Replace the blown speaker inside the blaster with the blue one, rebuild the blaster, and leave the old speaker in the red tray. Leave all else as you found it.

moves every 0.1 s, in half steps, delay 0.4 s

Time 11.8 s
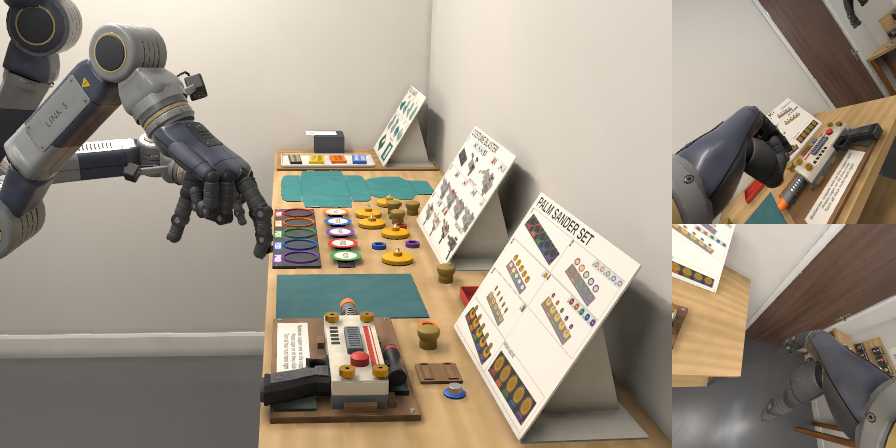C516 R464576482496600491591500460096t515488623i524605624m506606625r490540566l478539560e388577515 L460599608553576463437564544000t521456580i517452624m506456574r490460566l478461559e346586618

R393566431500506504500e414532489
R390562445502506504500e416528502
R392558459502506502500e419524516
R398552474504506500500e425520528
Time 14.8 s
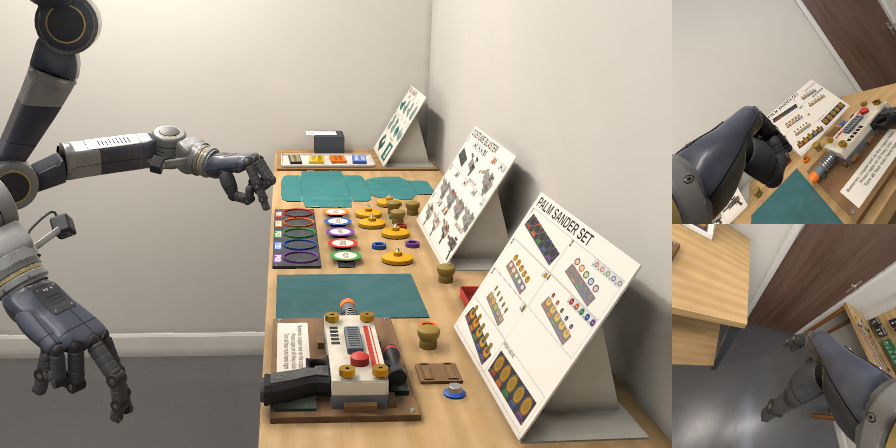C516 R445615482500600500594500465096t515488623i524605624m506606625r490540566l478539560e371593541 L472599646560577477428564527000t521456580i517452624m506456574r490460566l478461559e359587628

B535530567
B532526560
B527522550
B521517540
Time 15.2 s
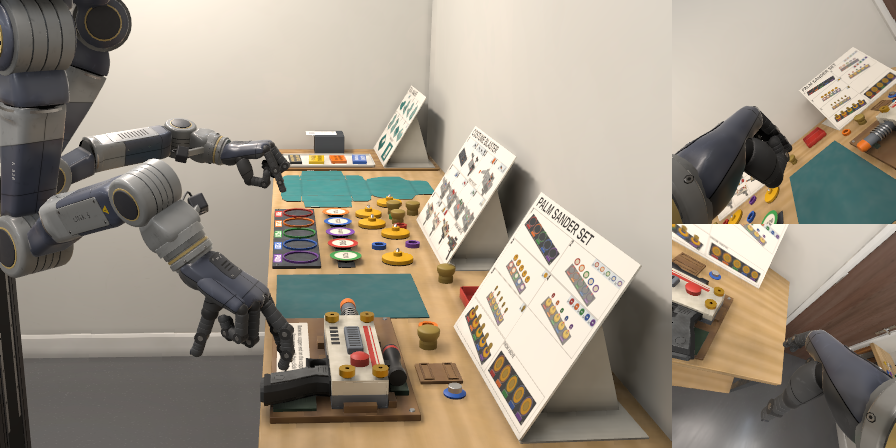C516 R481615512500600500599500484096t515488623i524605624m506606625r490540566l478539560e399593557 L474600678563577490424564512000t521456580i517452624m506456574r490460566l478461559e367587640

B515512528
B509507516
hold
hold
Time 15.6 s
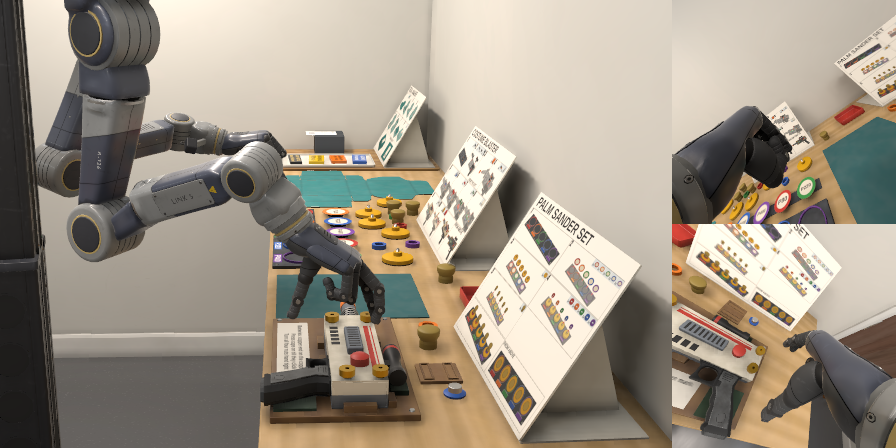C516 R505614544500600499600500501096t515488623i524605624m506606625r490540566l478539560e416593573 L471600706564577500423564499000t521456580i517452624m506456574r490460566l478461559e372587649

hold
hold
hold
hold
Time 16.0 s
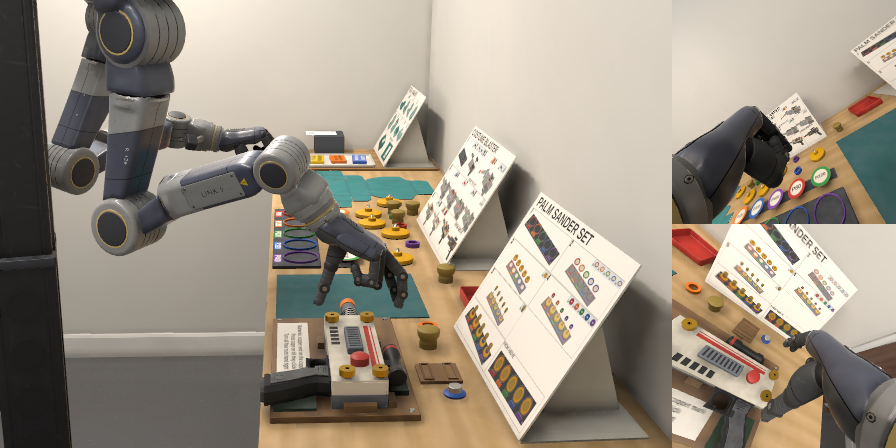C516 R510614552500600499600500505096t515488623i524605624m506606625r490540566l478539560e419593576 L468600713564576503424564496000t521456580i517452624m506456574r490460566l478461559e372586650

L499500502
hold
hold
E499501
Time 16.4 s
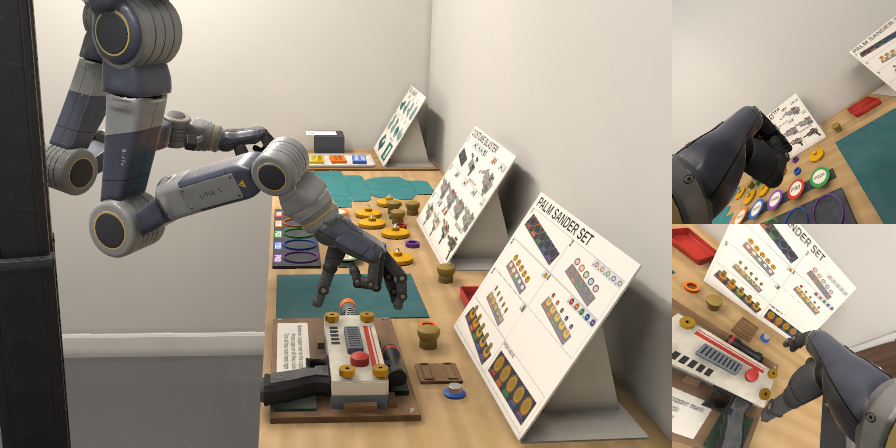C516 R510614552500600500600500505096t515488623i524605624m506606625r490540566l478539560e419593576 L469599712564577503424564496000t521456580i517452624m506456574r490460566l478461559e373587651

E484510
E456527
E424545
E404557
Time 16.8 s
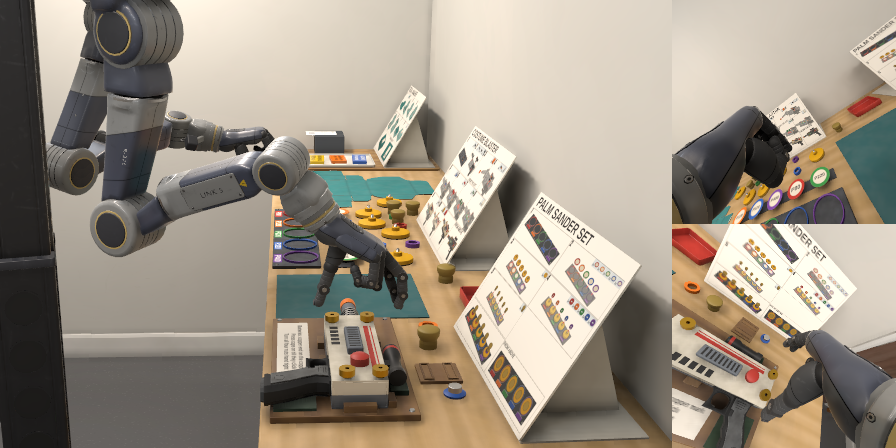C516 R510614552500600500600500505096t515488623i524605624m506606625r490540566l478539560e419593576 L469599712564576503424564496000t521456580i517452624m506456574r490460566l478461559e373587651

E403558
E423546
hold
hold
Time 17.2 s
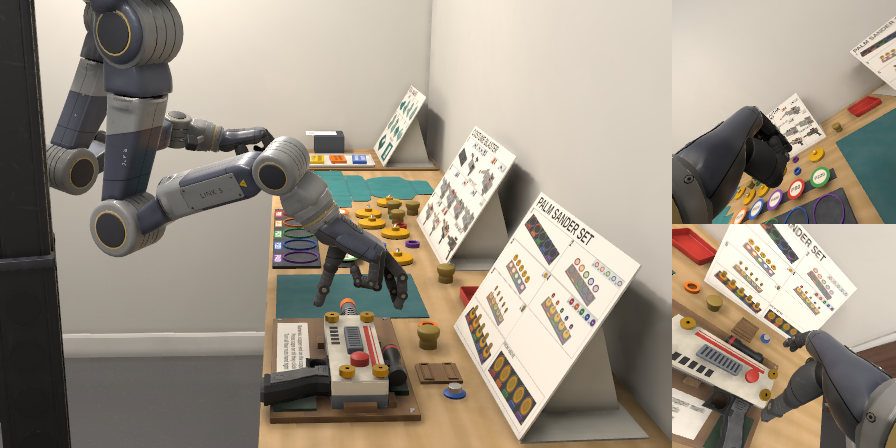C516 R510614552500600500600500505096t515488623i524605624m506606625r490540566l478539560e419593576 L469600712564576503424564496000t521456580i517452624m506456574r490460566l478461559e373587651

hold
hold
hold
hold
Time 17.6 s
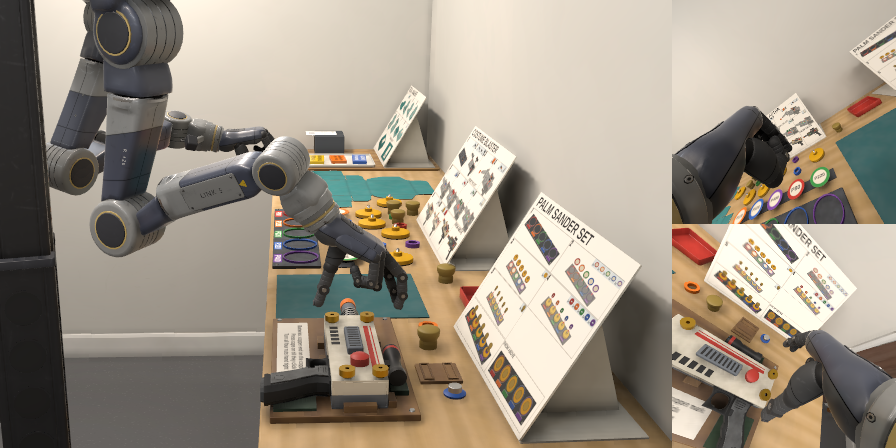C516 R510614552500600500600500505096t515488623i524605624m506606625r490540566l478539560e419593576 L469599712564576503424564496000t521456580i517452624m506456574r490460566l478461559e373587651

hold
R490500484500530500500t500506501i500490501m500493500
R482502468500562500500t500512501i500485501m500488500
R480510470500580500500i500486500m500488500
R484520478500588500500t500513500i500489500m500488500
R492528486500590500500t500513500i500488500m500488500
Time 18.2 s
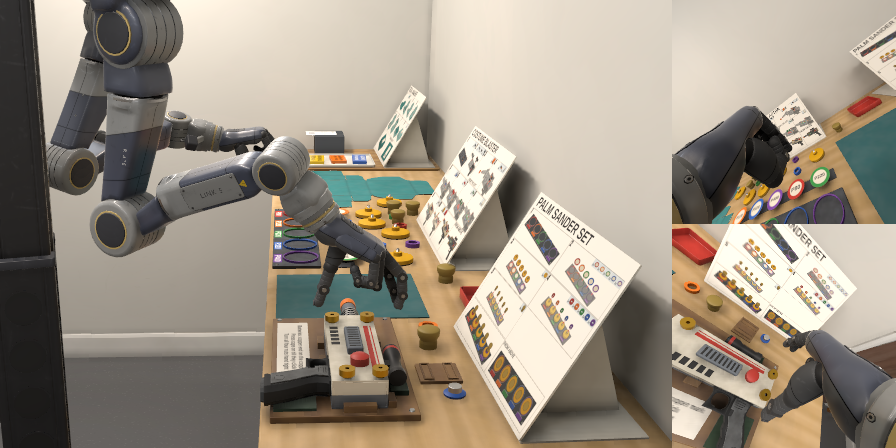C516 R510614551500600500600500502096t515488623i524605624m506606625r490540566l478539560e418593576 L469599712564577503424564496000t521456580i517452624m506456574r490460566l478461559e373587651

R496530490500590500500t500514500i500487500m500488500
R498532494500592500500t500513500i500488500m500488500
R498534496498592500500t500511500i500489500m500488500
R498536496498592500500t500510500i500495500m500488500
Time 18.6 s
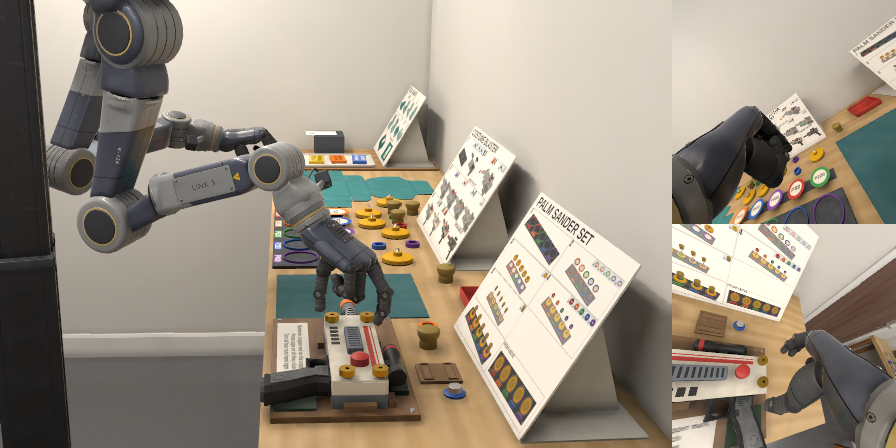C516 R506619545499600501578501437067t515505624i524585625m506589625r490540566l478539560e413592577 L469599712564576503424564496000t521456580i517452624m506456574r490460566l478461559e373587651

R498536496500588500500t500507500i500496500m500495500
R498534498500572500500t500502500m500496500
R498528500500552500500t500499500i500499500m500499500
R496514500500528500500t501508498i499495499m500494498r500501499l501500499
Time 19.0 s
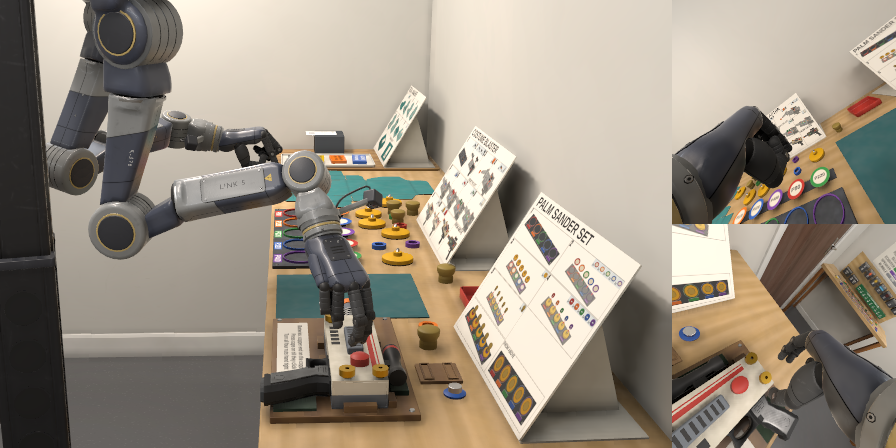C516 R506625544500600500529500404041t515518624i524572625m506576625r490540566l478539560e424593571 L469599712564576503424564496000t521456580i517452624m506456574r490460566l478461559e373587651

R496504500t500502500i500499500m500499500r500501500l501500500
Rt500509499i499495499m500496499r500500499l501500499
Rt499498501i500502500m500502501r500500501l500500501
hold
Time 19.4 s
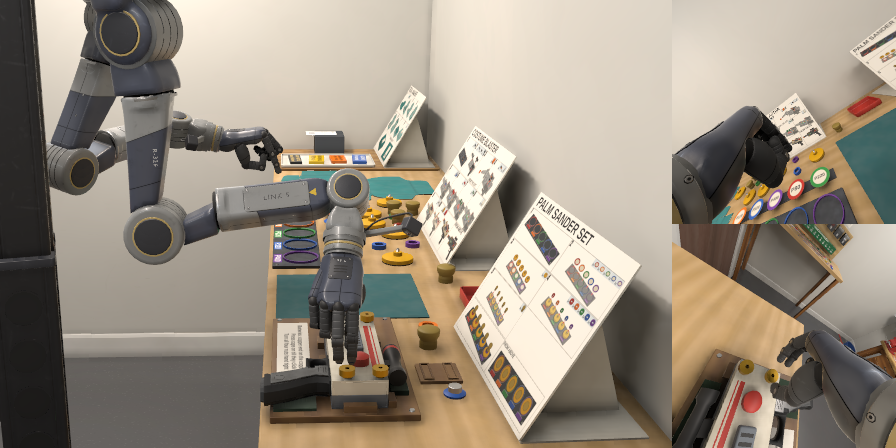C516 R506632544500600499480499402032t515523624i524569625m506570625r490540566l478539560e434593568 L469600712564577503424564496000t521456580i517452624m506456574r490460566l478461559e373587651

Rt500496501
hold
Rl500500499
hold
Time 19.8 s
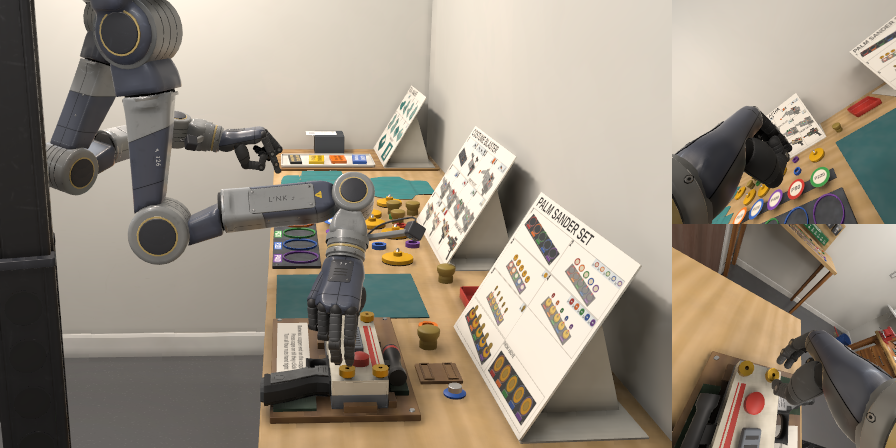C516 R506632544500600499480499402026t515527624i523567625m506568625r490540566l479539560e434593568 L469599712564576503424564496000t521456580i517452624m506456574r490460566l478461559e373587651

hold
hold
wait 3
R498514500502500500500
R498530500
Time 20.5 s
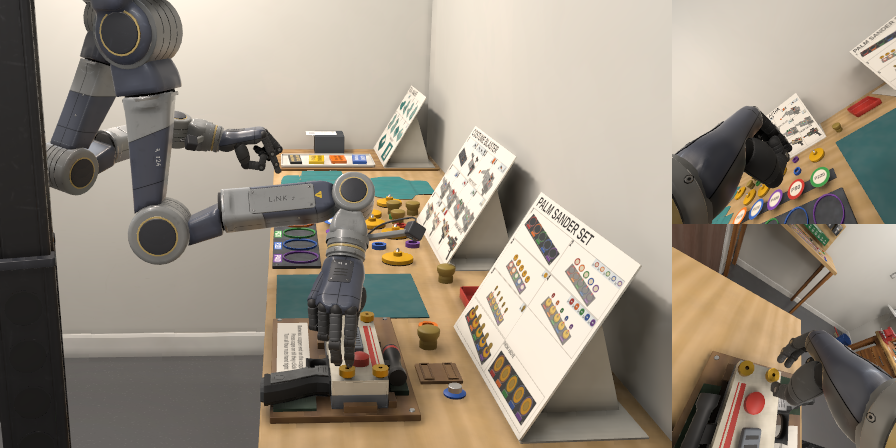C516 R506632544500600500480500402031t515524625i523569625m506570625r490540567l478539559e434593568 L469599712564577503424564496000t521456580i517452624m506456574r490460566l478461559e373587651

R498530500
R498520500t500505500i500497501m500496500
R498510500500500498500t500506500m500495500
R498502500t500506500i500496500m500495500
Rt500501500i500498500m500499500r500500499
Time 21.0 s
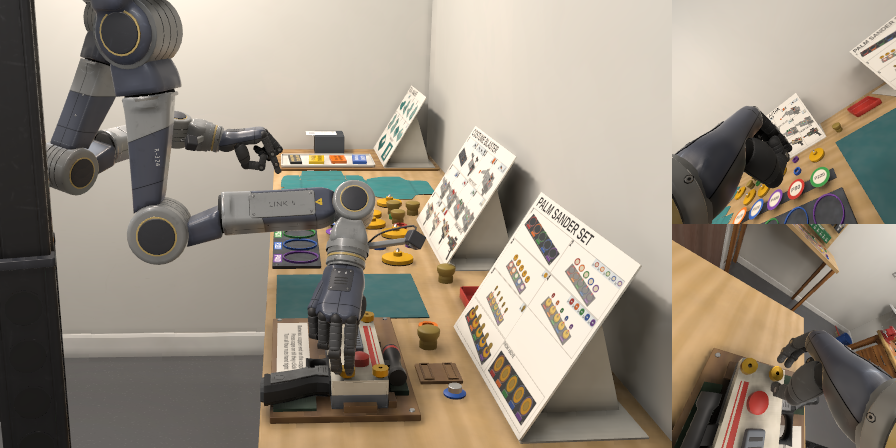C516 R506637544499600500480500402031t515524625i523569625m506570625r490540567l478539559e433593568 L469599712564576503424564496000t521456580i517452624m506456574r490460566l478461559e373587651

Rt500507498i500495499m500497499
Rt501515495i499492498m500494497r500500497l501501498
Rt502521493i499489497m500490496r500500497
Rr500500497l501501497
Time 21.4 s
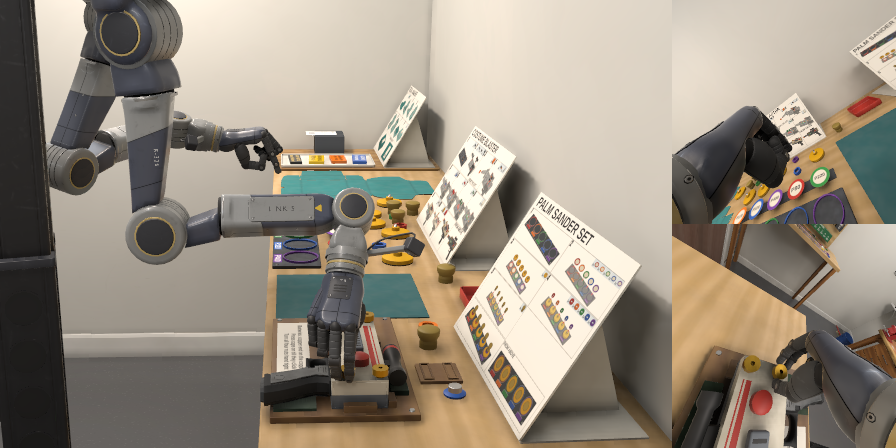C516 R506639544500600500480501402021t515529625i523566626m506565625r490540566l478539559e433593568 L469599712564576503424564496000t521456580i517452624m506456574r490460566l478461559e373587651

R498498498500492500500i499490497r500500497
R498498498500450500500t501515495i499492497m500494498r500500497l500500498
R498498500500406500500r500500497l500500498
R496498500500394498500r500500497l500500498
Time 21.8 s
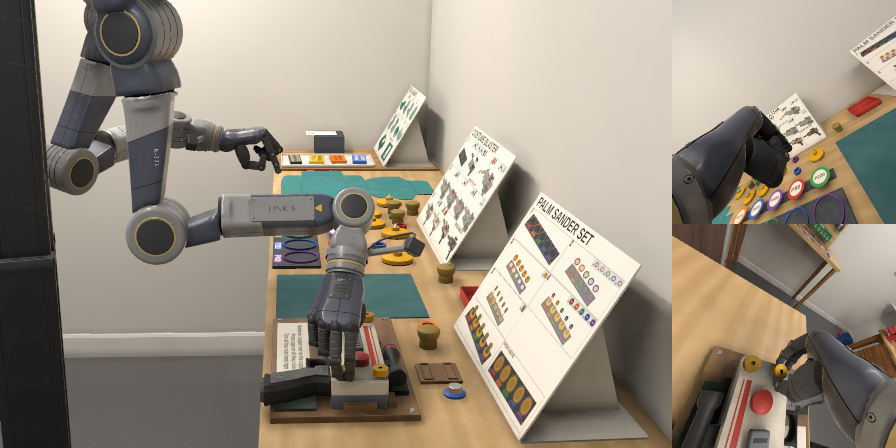C516 R506639544500600500480500402016t515532624i524563625m506563624r490540563l479540557e433593568 L469600712564577503424564496000t521456580i517452624m506456574r490460566l478461559e373587651

R498498502500398498500t502518494i498491497m500493497l500501498
R498498502500406498500t502520493i498490497m500492497r500501497l500501498
R498498502500416498500t502522492i498488496m499490496l500501498
R498498500500422498500r500501498l500501498
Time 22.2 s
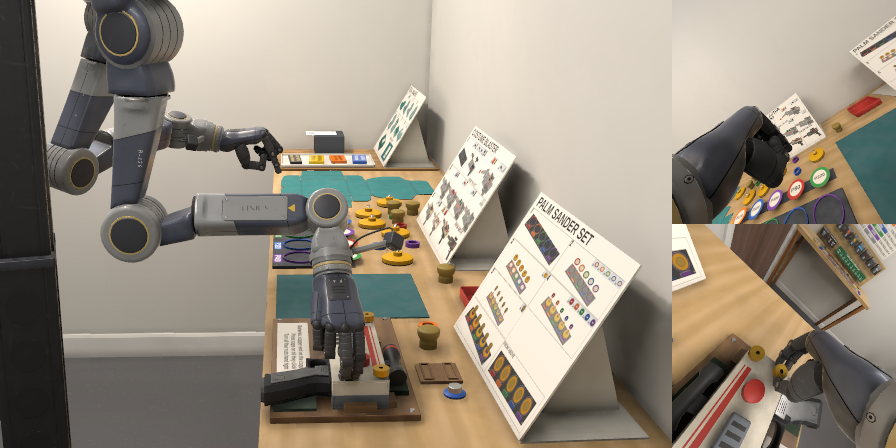C516 R506639544500600501535501406016t515532624i524564625m506563625r490540560l479540554e418593574 L469599712564576503424564496000t521456580i517452624m506456574r490460566l478461559e373587650

R500498500500422498500t502521492r500501498
R498498500500422498500m500491496
R498498500500424498500
R500498500500420498500r500502499
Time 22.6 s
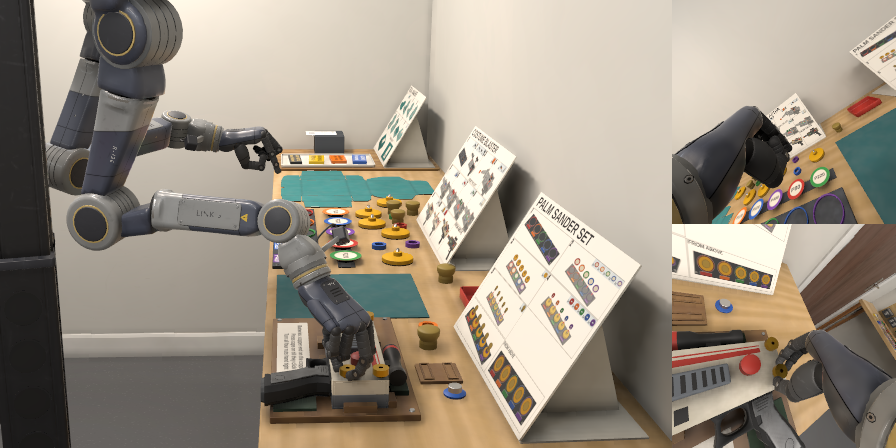C516 R506639544499600501585501447015t515533624i524564625m505562624r490541557l478541552e409590579 L469599712564577503424564496000t521456580i517452624m506456574r490460566l478461559e373587651

R500498502500412498500
R500498502500404500500t502518494i498489497m500493497
R500498502500394500500t502521492i497488496m500491496
R498498502500386500500t502519494i498489497m501492497
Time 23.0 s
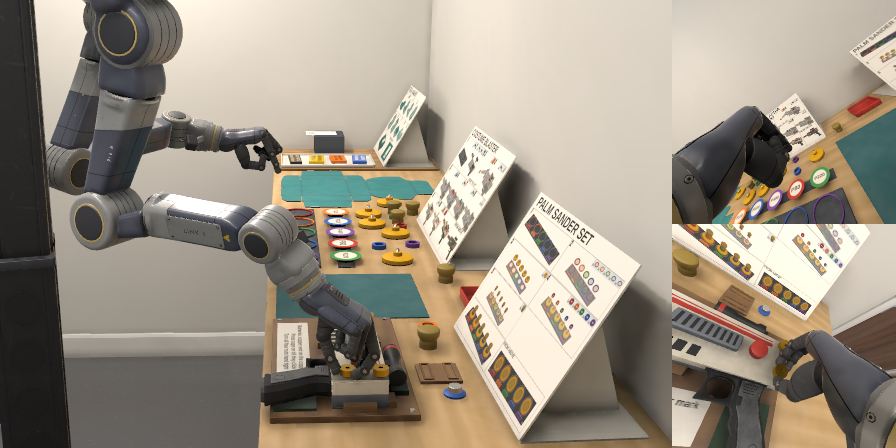C516 R506639544500600501600500503015t515533624i524564625m505562624r490542556l478542551e413592578 L469599712564576503424564496000t521456580i517452624m506456574r490460566l478461559e373587651

R498498504500382500500t502520493
R498498504500380500500t502516494i499491497m500493497e592482442
R496498502500380500500t501507498i499497499m499498499
R494498502500392500500t500501500i499502500m499501500
